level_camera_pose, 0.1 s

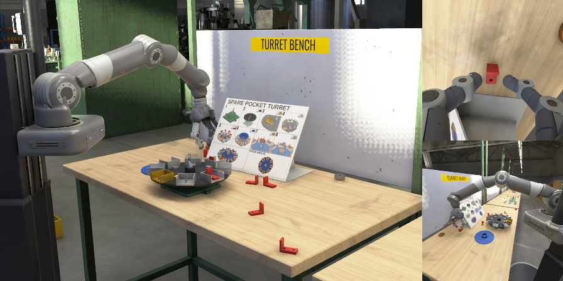R -43 525 2179, 8 100 -1, 60 -3 80, 31, tips 0 -28 176, 30 125 157, 0 26 178, -30 122 159. Base. Camera 1450, -1 23 97, 100 3 0
R489631795508600499560497580031t500500500i500500500m500500500r500500500 B500500500

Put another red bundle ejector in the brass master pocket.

R489633795508600498561497579030r500503497
